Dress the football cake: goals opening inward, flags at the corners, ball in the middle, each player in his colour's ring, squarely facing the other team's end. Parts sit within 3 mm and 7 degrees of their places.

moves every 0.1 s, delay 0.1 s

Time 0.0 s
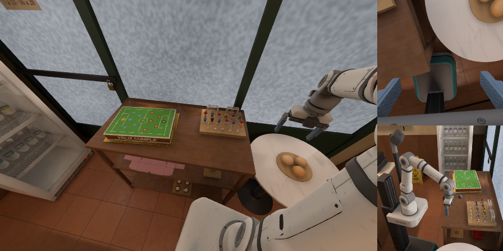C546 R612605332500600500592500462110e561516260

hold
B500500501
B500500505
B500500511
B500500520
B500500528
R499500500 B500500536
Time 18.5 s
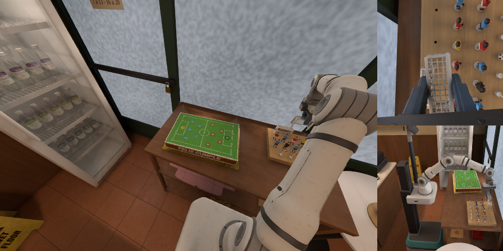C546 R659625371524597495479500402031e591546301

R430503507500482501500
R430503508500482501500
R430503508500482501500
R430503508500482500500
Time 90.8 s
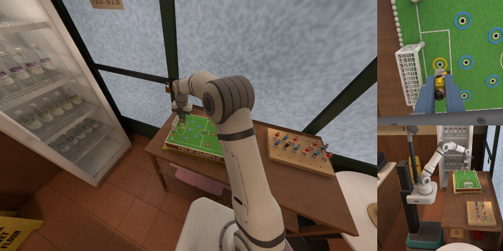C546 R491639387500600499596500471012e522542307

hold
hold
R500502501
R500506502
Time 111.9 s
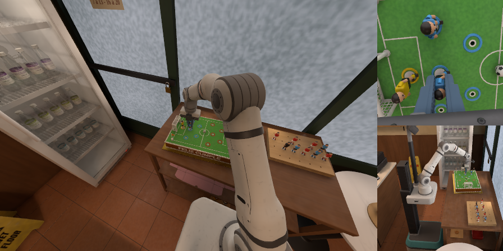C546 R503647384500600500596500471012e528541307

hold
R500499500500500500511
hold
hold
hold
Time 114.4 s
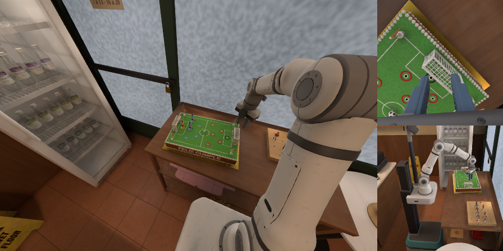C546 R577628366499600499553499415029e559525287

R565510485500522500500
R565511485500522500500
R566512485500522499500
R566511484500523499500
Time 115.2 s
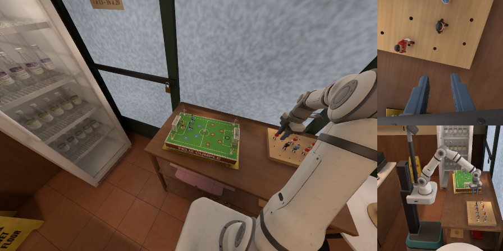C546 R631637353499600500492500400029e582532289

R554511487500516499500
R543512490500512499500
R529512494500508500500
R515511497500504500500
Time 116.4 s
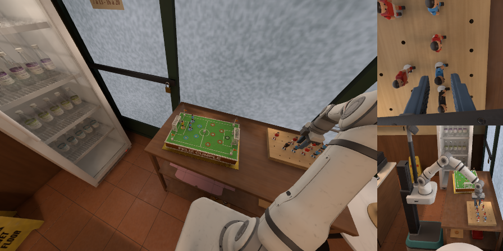C546 R657649347500600500465500406029e599543291

R500519500
R500512500500500500480
R500505500
hold
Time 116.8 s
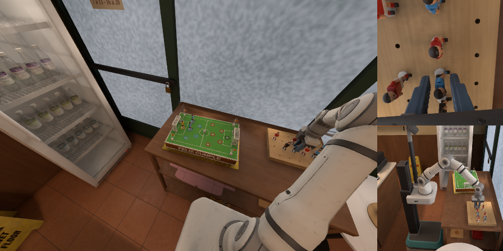C546 R657656347500600499465499406023e601546293

hold
R500498500
R500492500
R500483500
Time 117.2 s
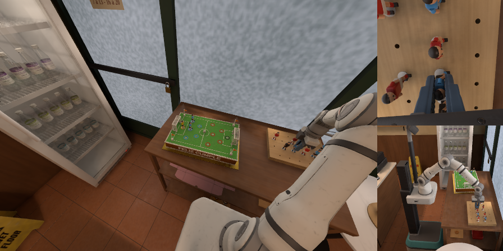C546 R657656347500600499465499406012e601546293

R499466500
R498451500
R494440500
R488440500500499500500
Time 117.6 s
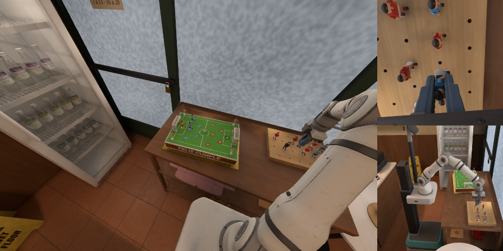C546 R656641347500600500465500406012e597541290

R473451503500496500500
R457467505500494500500
R442482507499491500500
R435491507500488500500
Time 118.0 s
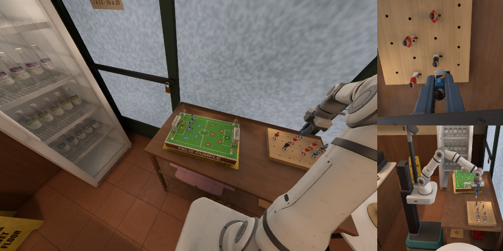C546 R643623349500600500470500404012e587532284

R431496508500484501500
R430498508500482501500
R430498508500480501500
R430498508500480501500
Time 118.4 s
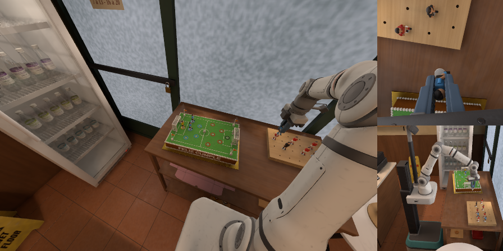C546 R616621352500600500493500400012e573525280

R430498508500479501500
R430498508500479500500
R430498508500479500500
R430498508500479501500
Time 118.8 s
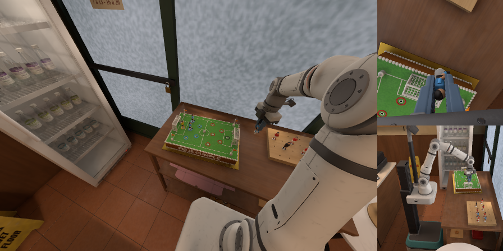C546 R587621355501600500522499402012e561521276

R431499509500479501500
R431498509500479501500
R430498509500479501500
R430498509500479501500
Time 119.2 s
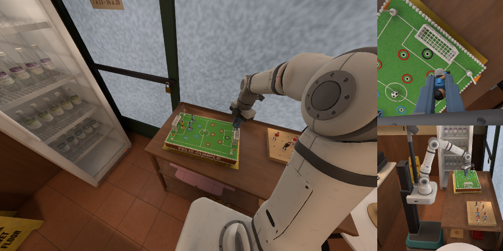C546 R559620359501600499550499413012e552520275

R430499509500479501500
R430499509500479501500
R430499509500479501500
R430501509500479501500
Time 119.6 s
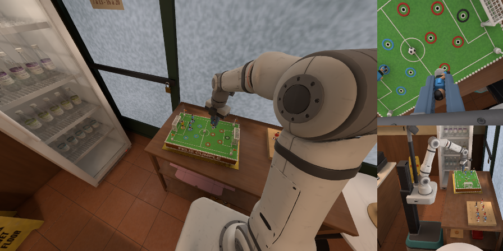C546 R531619362501600500573499431012e544521278

R431504509500480501500
R435509509500480500500
R448520507500482500500
R464532506500484501500
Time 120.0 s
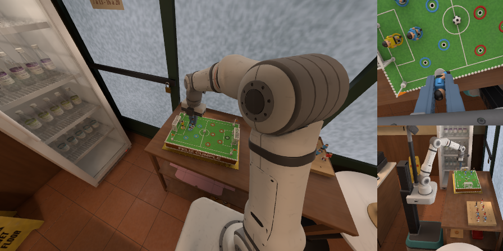C546 R504622365501600500589499455012e534524284

R481539504500488501500
R492538502501491501500
R498529500501494501500
R500518500
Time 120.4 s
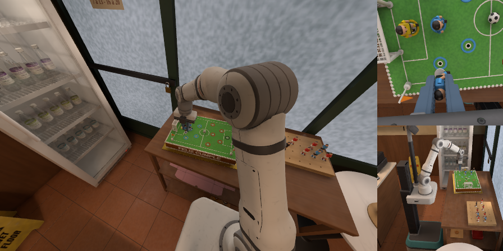C546 R496637366500600500595500470012e528529292

R501508500500499500500
hold
R500500500
hold
R500500500
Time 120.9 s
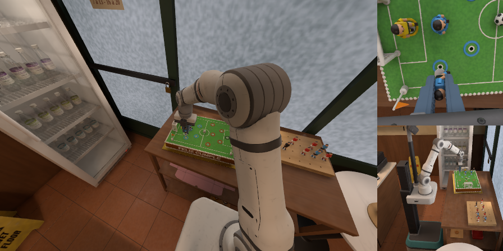C546 R496640366500600500596500471012e527531294

R500503499
R500506499
R500510499
R500512500
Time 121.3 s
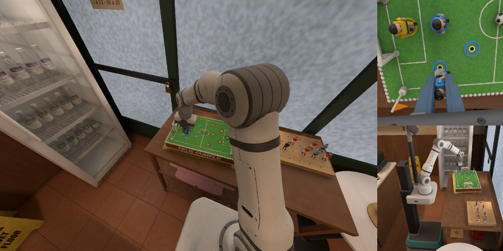C546 R496642366500600500596500471012e527531294

R500512500
R500511500
R500509500
R500506500
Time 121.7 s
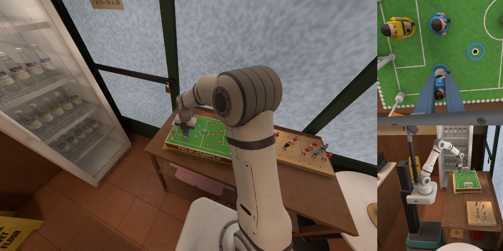C546 R496646366500600500596500471012e526533296

R500503500
hold
hold
R500500500500500500511
hold
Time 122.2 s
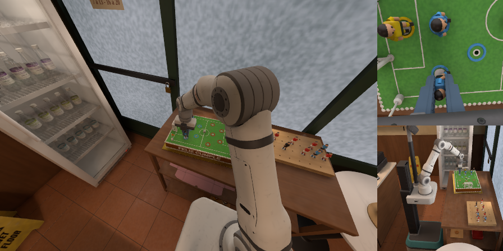C546 R496648366500600500596500471012e525533297

hold
hold
R500496500
R500489500
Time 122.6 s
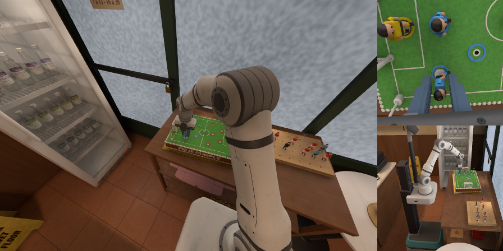C546 R496648366500600500596500471023e525533297

R501475500
R501460499
R504449499
R510446498
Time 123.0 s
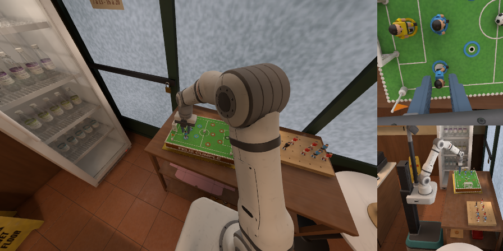C546 R497638366500600500596500471023e527530293

R523455498500502500506
R538471497500504500500
R552487495499506500500
R562498494499508500500
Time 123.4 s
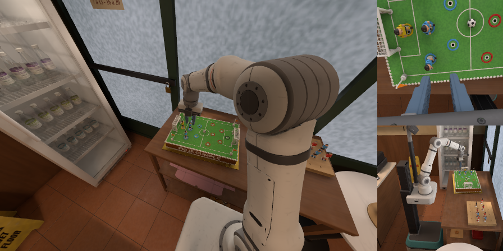C546 R505621365500600500595500469029e534524284

R567504494500511500500
R568508494500513499500
R568508494500515499500
R568509494500517499500
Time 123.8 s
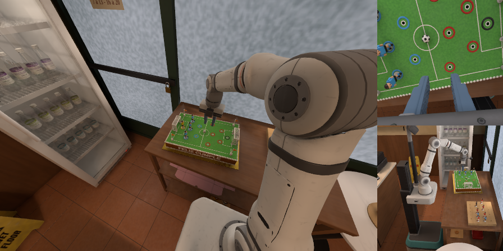C546 R531621363499600500590500456029e543521280

R568508494500518500500
R568509494500519500500
R568509494500519499500
R568509494500518499500
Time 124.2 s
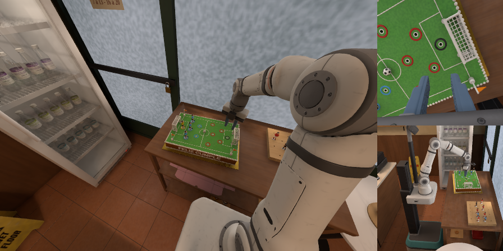C546 R559624360499600500576501435029e552521279

R568509494500518499500
R568509495500518499500
R568510495499519499500
R568509495500519499500
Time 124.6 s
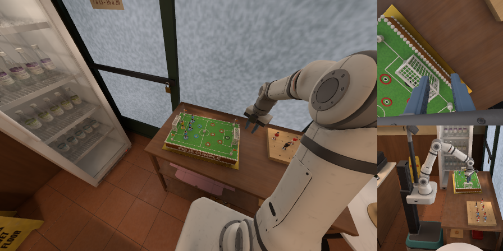C546 R586628358499600500557501418029e561523281

R568509494500519499500
R568509494500518499500
R568509495500518499500
R568509495500518500500
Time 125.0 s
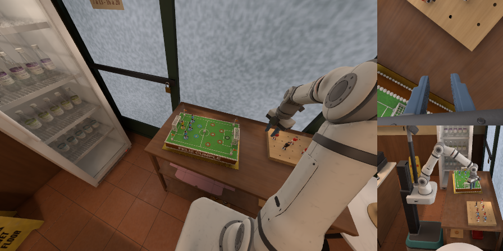C546 R614632355499600500534500406029e573527285

R568509494500519500500
R568509494500518499500
R568509494499518499500
R568509495500518499500
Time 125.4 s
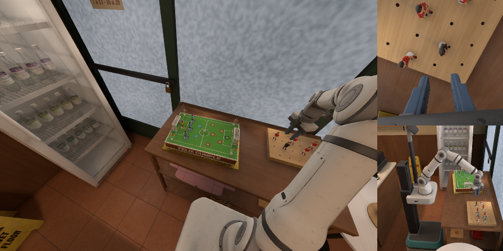C546 R641635353499600500508500400029e588535289

R568509494500518499500
R567509494500517499500
R566509494500516499500
R564510495500514500500
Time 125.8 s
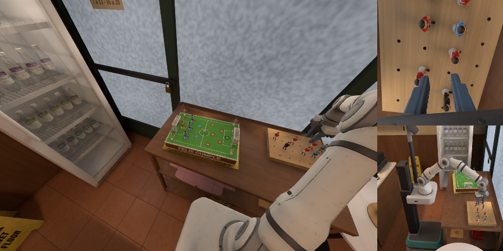C546 R669639350499600499483499401029e604548292

R556510495500511500500
R546509496500508499500
R531509498500505499500
R517509499500503499500
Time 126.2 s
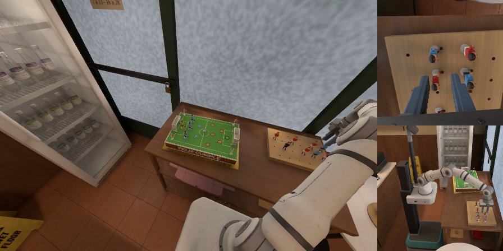C546 R692643348499600499467499406029e619566294

R507508500
R502503500
hold
hold
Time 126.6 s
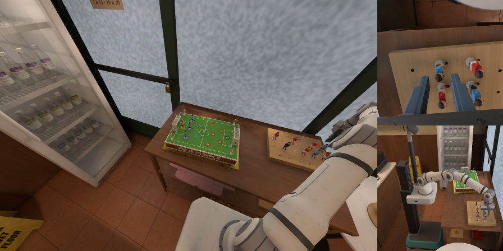C546 R697646348500600499465499406029e622572295

hold
R501506500
R502513500
R502521499
R500522499
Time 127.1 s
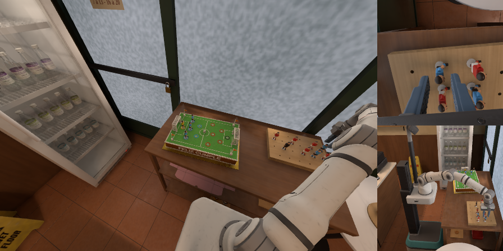C546 R697649348500600499465499406029e623573295

R499518499
R500511500500500500480
R500505500
hold
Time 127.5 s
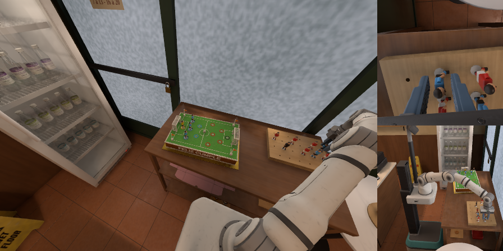C546 R697656348500600499465499406028e623575296

hold
hold
hold
R500499500
R500492500
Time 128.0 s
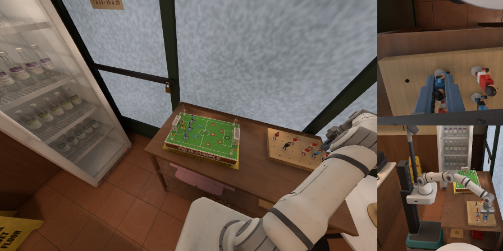C546 R697656348500600499465499406012e623575296

R500483500
R499467500
R498453500
R495443501
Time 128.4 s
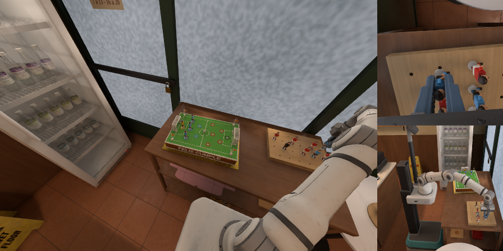C546 R697647348500600499465499406012e623573295

R489442502500499500500
R476453505500497500500
R462468508500495501500
R447483513500492501500
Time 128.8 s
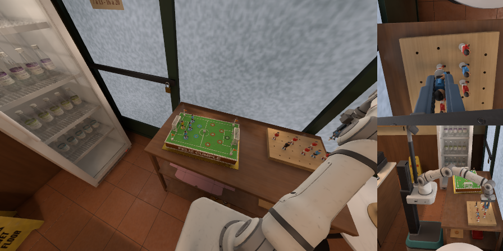C546 R691626349500600499467500406012e617563294

R438493515500489500500
R433498516500486500500
R433499516500484500500
R433499516500482501500
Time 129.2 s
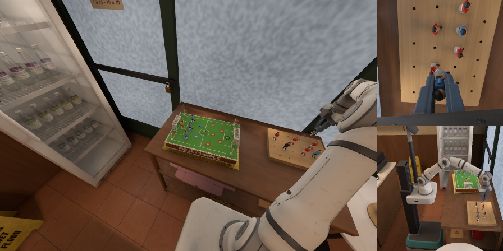C546 R666623355500600500483500401012e602546293

R433499516500481501500
R433498515500481501500
R433498515500481500500
R433499516500481500500
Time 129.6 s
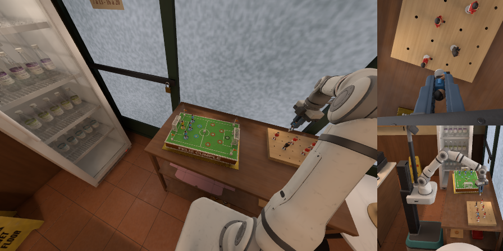C546 R639623362500600500510499400012e587536292

R433499516500481501500
R434499516500481501500
R434499516500480501500
R433500516500480500500
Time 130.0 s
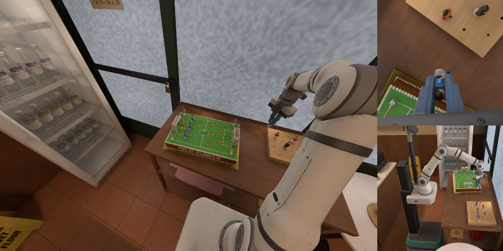C546 R611623368500600499536499407012e574530291

R433500516500481500500
R433500516500481501500
R434501516500480501500
R434502516500480501500
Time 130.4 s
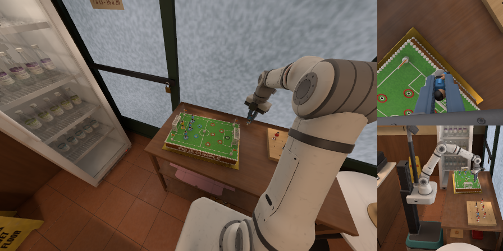C546 R584623375500600499560499420012e563528292

R433503516500481501500
R433504516500481501500
R434506516500481500500
R434509516500481500500
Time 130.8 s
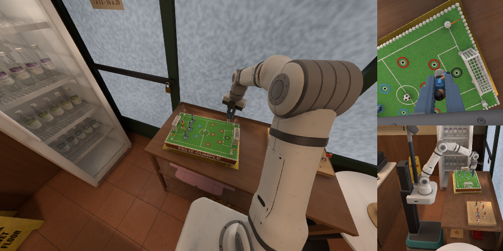C546 R557624382500600499580499440012e553529295

R435512516501482501500
R439517514501484501500
R444521513500486501500
R455523511500489500500
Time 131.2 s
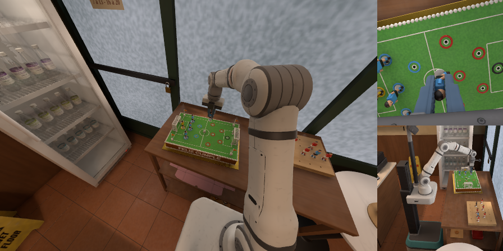C546 R531630388501600500592499461012e542534302

R467524508500492500500
R482519504501495501500
R492513502
R498506501
